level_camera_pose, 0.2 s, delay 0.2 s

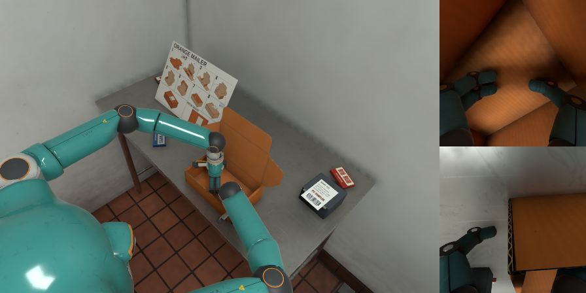R 93 963 535, 20 95 23, -69 -3 72, 48, tips 0 -33 130, 12 32 131, -12 32 130. L -1 969 678, 1 100 -1, 2 1 100, 48, tips 0 33 130, 12 -32 131, -12 -32 131. Base. Camera 972, 1 74 67, 100 -2 0
R523741384520595523431497572048t500500500i500500500m500500500 L500742420501600499502501600048t500500500i500500500m500500500 B500500500

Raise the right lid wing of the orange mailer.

R523738384519595522431497573048i500500501 L500745420500600500502500600051t500501502i500497503m500500502
